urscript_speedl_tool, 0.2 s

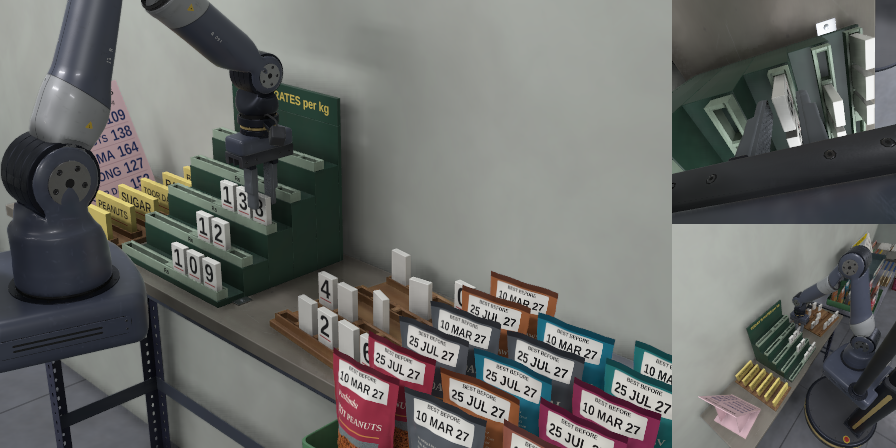R -140 604 1652, -1 100 1, -74 0 -67, 27. Base. Camera 762, -1 37 93, 100 2 0

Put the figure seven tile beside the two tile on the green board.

speedl(in_tool([0.006, 0.003, -0.038, 0.00, 0.00, 0.00]), a=5)
rq_move(193)
set_base([0.000, 0.000, 0.00])
